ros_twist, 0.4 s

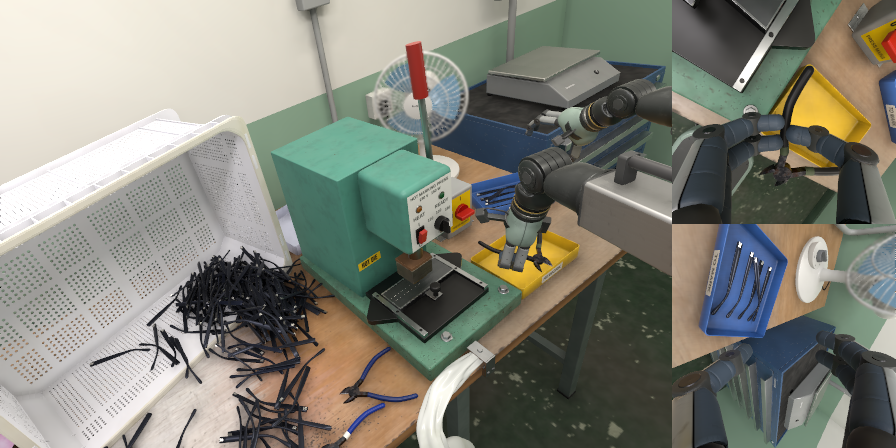R 791 -308 940, 75 -14 -64, 66 12 74, 70, tips 0 -44 144, 12 43 145, -12 43 145. L 640 14 863, 29 -10 -95, 54 -81 24, 1, tips 0 11 129, 12 -8 130, -12 -8 130. Camera 248 566 1450, 74 -36 -57, -54 -82 -19

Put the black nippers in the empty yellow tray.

right_twist: {linear: {x: 0.000, y: 0.000, z: 0.000}, angular: {x: 0.00, y: 0.00, z: 0.00}}
right_gripper: {position: 0.071}
right_thumb: {thumb_x: 0.000, thumb_y: 0.000, thumb_z: 0.000}
right_index: {index_x: 0.000, index_y: 0.000, index_z: 0.000}
right_middle: {middle_x: 0.000, middle_y: 0.000, middle_z: 0.000}
left_twist: {linear: {x: 0.059, y: -0.100, z: -0.041}, angular: {x: 0.02, y: 0.21, z: 0.26}}
left_gripper: {position: 0.000}
left_thumb: {thumb_x: 0.000, thumb_y: 0.000, thumb_z: 0.000}
left_index: {index_x: 0.000, index_y: 0.000, index_z: 0.000}
left_middle: {middle_x: 0.000, middle_y: 0.000, middle_z: 0.000}
